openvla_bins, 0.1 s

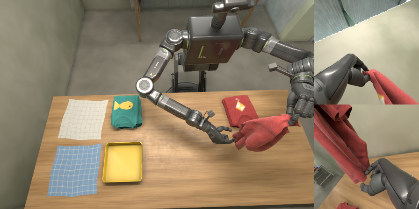R 391 160 889, 92 1 40, 17 89 -42, 19, tips 15 23 124, 15 71 125, 6 44 75, -10 40 66, -22 39 60. L 433 53 547, -34 93 12, 20 -5 98, 0, tips 16 -39 123, 16 -56 125, 7 -45 63, -10 -43 56, -22 -42 51. Base. Camera 1074, -1 -42 -91

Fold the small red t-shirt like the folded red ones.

131 128 129 128 128 128 51 128 128 128 128 128 128 128 128 128 128 128 128 128 128 128 128 128 128 128 128 128 0 128 128 128 128 128 128 128 128 128 128 128 128 128 128 128 128 128 128
